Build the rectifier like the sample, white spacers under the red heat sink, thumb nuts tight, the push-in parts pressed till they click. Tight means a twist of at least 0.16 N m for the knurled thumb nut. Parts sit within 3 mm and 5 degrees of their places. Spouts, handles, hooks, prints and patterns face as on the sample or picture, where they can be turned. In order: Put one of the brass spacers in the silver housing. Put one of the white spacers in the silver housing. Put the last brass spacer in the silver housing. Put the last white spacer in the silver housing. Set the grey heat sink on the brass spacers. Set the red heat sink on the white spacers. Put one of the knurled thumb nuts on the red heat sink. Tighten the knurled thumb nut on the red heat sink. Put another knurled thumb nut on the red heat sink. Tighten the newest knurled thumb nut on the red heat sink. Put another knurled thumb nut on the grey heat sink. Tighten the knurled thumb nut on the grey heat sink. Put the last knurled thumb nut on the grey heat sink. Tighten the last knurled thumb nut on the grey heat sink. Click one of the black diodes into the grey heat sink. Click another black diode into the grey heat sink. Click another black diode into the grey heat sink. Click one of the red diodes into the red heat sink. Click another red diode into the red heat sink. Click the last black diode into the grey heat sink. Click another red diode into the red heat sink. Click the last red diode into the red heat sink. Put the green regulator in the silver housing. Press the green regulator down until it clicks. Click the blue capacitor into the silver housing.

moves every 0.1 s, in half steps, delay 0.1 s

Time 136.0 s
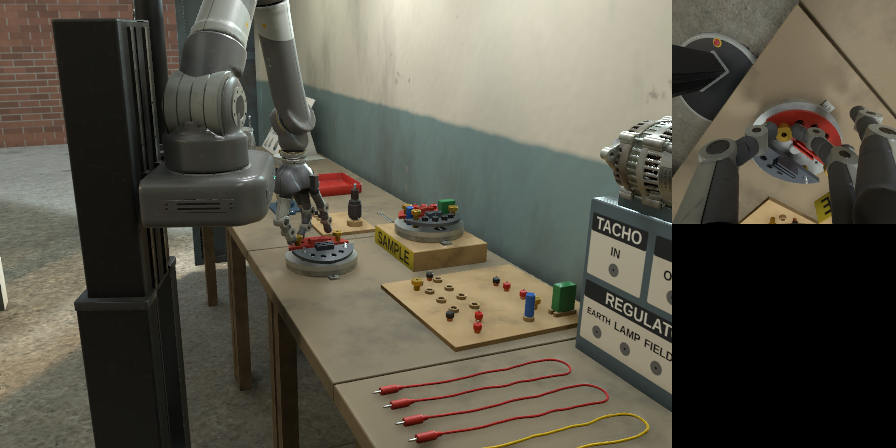C516 R475612623500600500554500584016t500480675i530595676m500519678r470594677e459451589

hold
hold
hold
R500500500
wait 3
Rt500518493m500472487
R502500499t500509497m500486495
R505498496t500499500m500500501
R505498496t500499500m500501500
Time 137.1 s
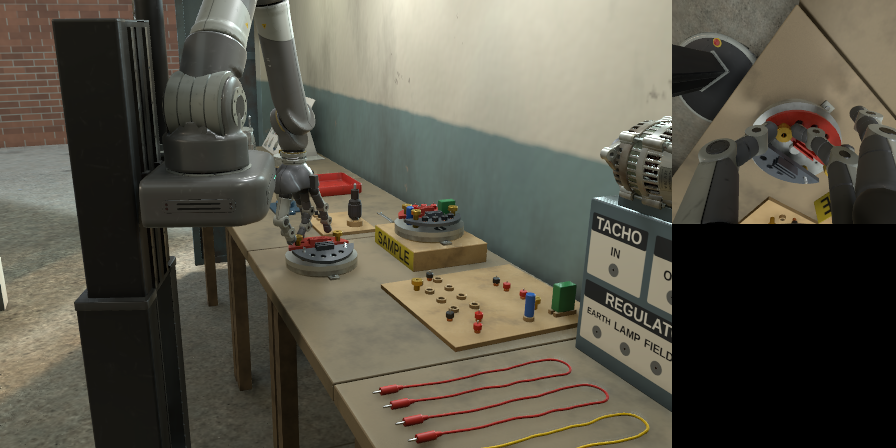C516 R475612623500600500554500584016t500479675i530595676m500519678r470594677e459451589

Rt500498500m500502500
Rt500497499m500503499
Rt500493500i500510495m500507500r500510495
Rt500493500i500517491m500506500r500519490
Rt500495500i500519489r500520489
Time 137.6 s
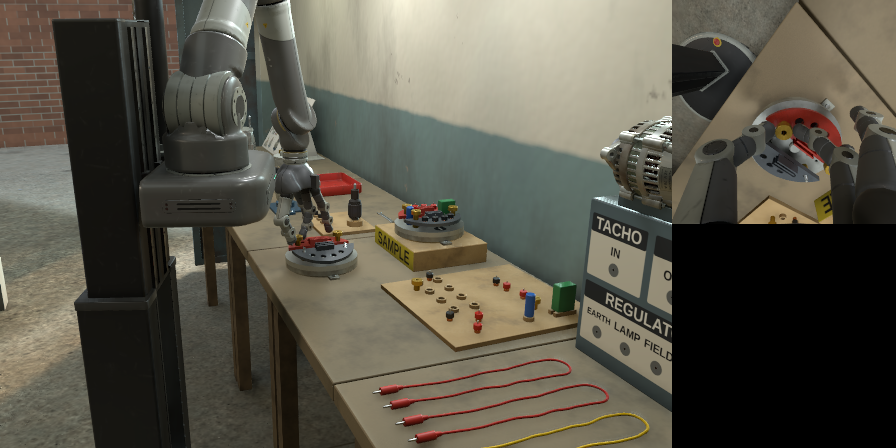C516 R476611623500600500554500584025t500475675i530596676m500523678r470596676e459451589

Rt500498500i500516489r500516489
Ri500512491r500509493
Ri500510492r500505496
Ri500507494
R503492503r500505496
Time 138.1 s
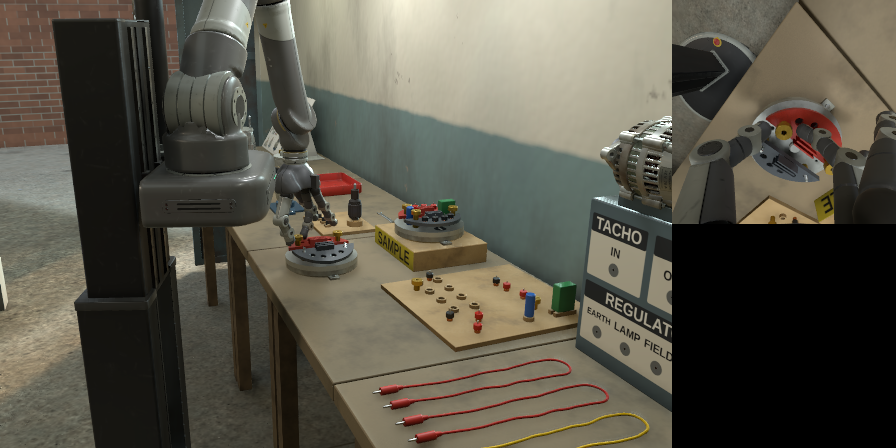C516 R476611623500600500554500584034t500470675i530621660m500527678r470616664e459451589

R507484508r500505496
R499484523500490500500i500503497r500505495
R485492542500476500500
R488500552498468499500r500504496
R505500553499466498500r500503497
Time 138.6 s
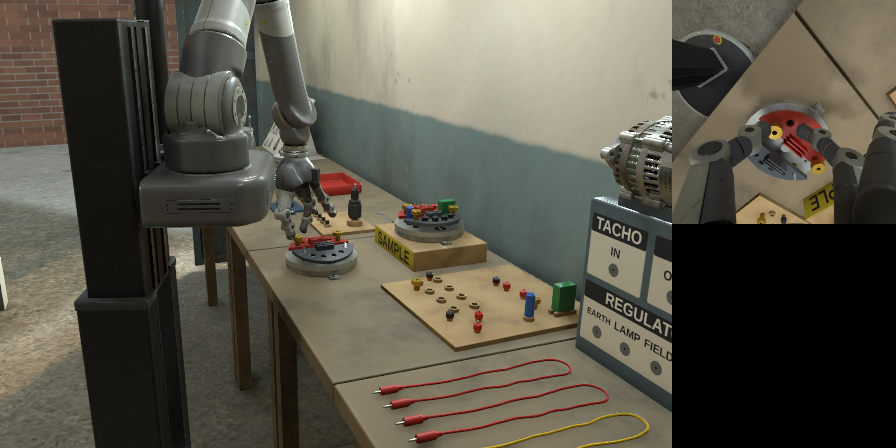C516 R475609628500600500546500589034t500470675i530622659m500527678r470621661e458450589

R524500532500466500500r500503497
R538500501501466502500
R532500476501466502500r500503497
R515498458502468499500r500503497
R487500456500468500500t500499501r500506495
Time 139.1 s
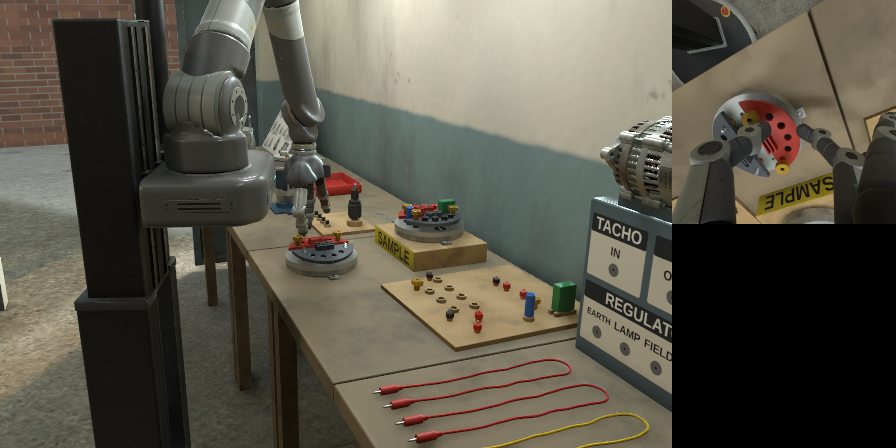C516 R481609633500600500514500599033t500471675i530622659m500527678r470619662e464452590

R464500463500466500500t500497501
R451500481500466500500
R444502502500468500500
R454502526500468500500
R473502543500466500500t500499501
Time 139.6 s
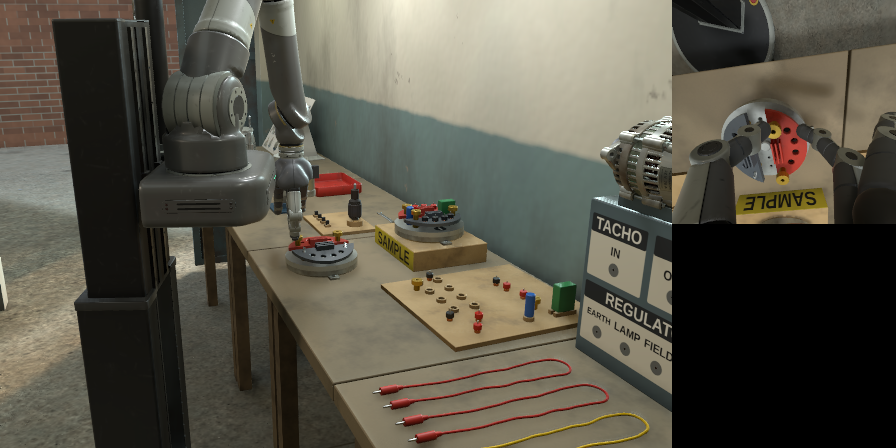C516 R472609626500600500482500598034t500470676i530622659m500527678r470624658e462449587

R500500542500466500500t500500501
R526500526500468500500t500501500
R540500501500466500500
R537498476501466502500
R518500457500468500500
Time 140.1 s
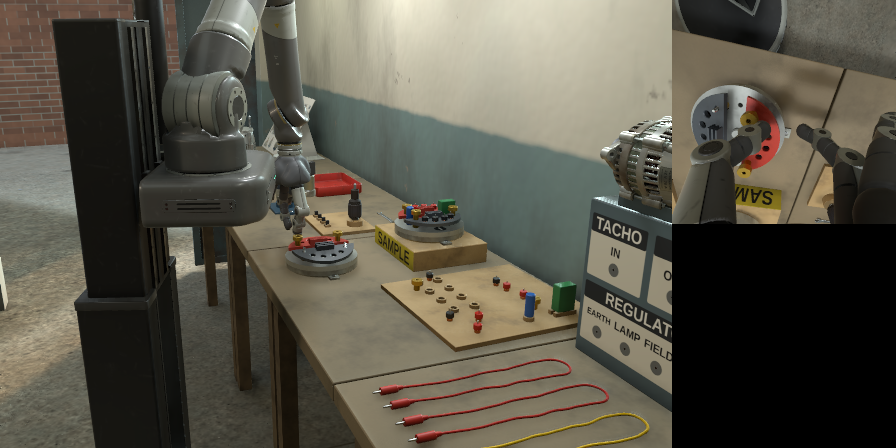C516 R473609634501600500450500587033t500472676i530622659m500527678r470624657e466452589

R495500447500468500500
R489500455500476500500t500498501
R501502468498490501500t500499501i500502498m500499500
R510508484t500503499m500494498
R507518494t500506498i500499500m500490497r500498502
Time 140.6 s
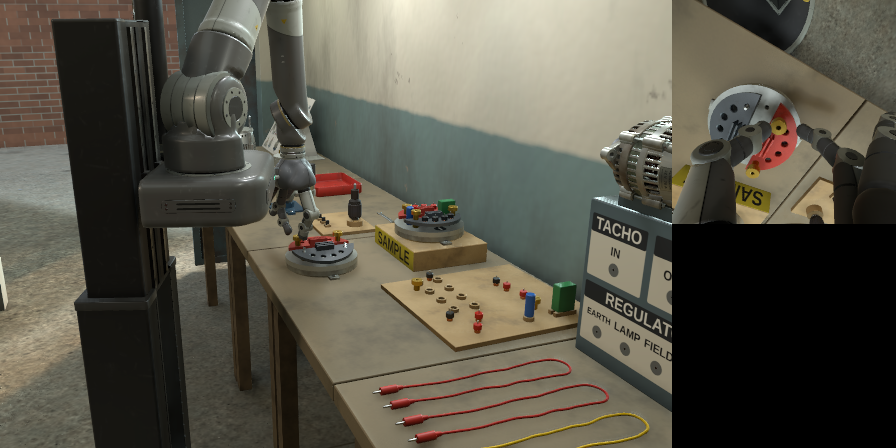C516 R475609623500600500431500572034t500471676i530622659m500527678r470624657e470449583

R501518498500478500500t500507498i500499501m500490497r500496503
R501506502500442500500t500504499i500503497m500496499r500499500
R500500500500444500500t500498501m500505502r500502498
R500500500500474500500m500507503
Ri500505496m500507503
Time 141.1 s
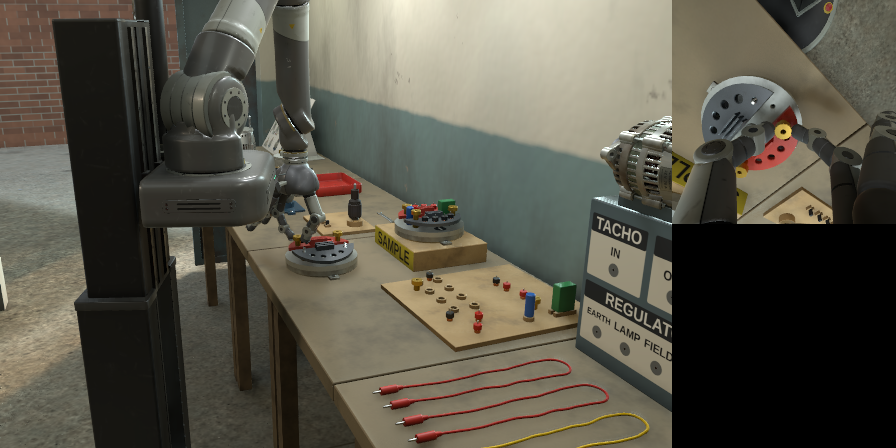C516 R476612622500600500412500548021t500476675i530620661m500520676r470622659e474451584

R500500500i500503497m500502501
Rt500504501i500504496m500494500
Rt500504500
Rt500505500m500494499
Rt500502500
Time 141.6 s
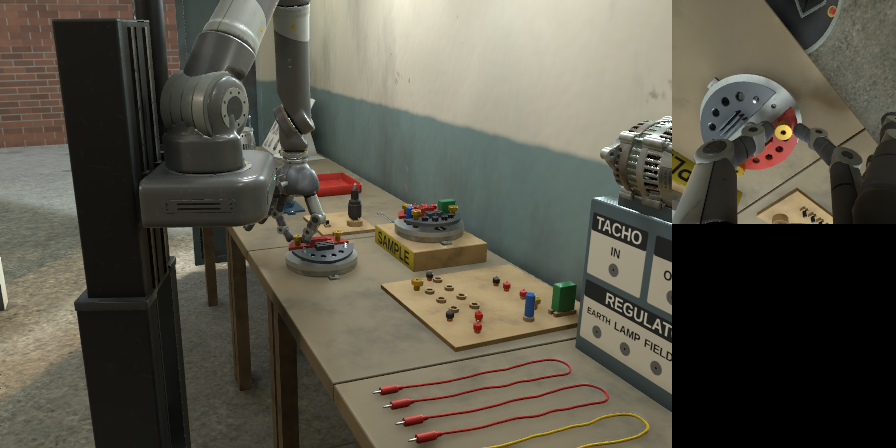C516 R476612622500600500411500546023t500476676i530623658m500522679r470625657e474451584

Rt500510496i500497503m500485494r500496503
Rt500519492i500494505m500471486r500493506
Rt500525488i500493506m500463480r500493506
R500498500t500524489i500492506m500465481r500492506
Rt500524489i500492506m500464481r500492506
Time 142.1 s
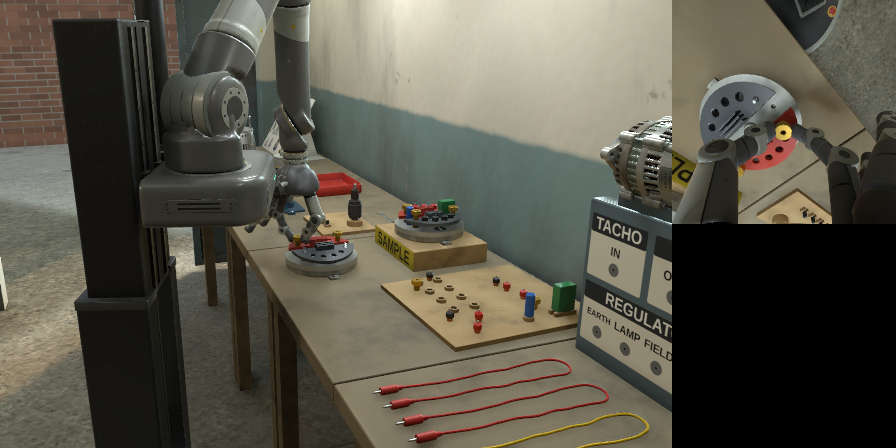C516 R476612622500600500411500546016t500479675i530617663m500518677r470617663e474452584

Rt500525489i500492506r500492506
Ri500492505r500492505
R500498500502506499500i500492505r500492505
R500498500502528499500t500524489i500492505r500492505
R500496500500550500500i500492505r500492505e477496507
